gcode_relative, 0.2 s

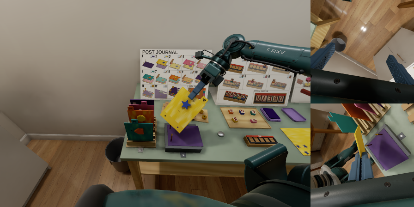R 413 -305 232, -4 64 -77, 51 -65 -56, 1. L 321 329 415, 0 0 -100, 0 100 0, 110. Base. Head -22 42. Camera 107 -31 541, 69 -28 -67, -37 -93 0

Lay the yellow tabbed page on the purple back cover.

T1 G91 G1 X-4.7 Y-11.3 Z-12.1 A5.3 B2.5 C-5.0 S0.1
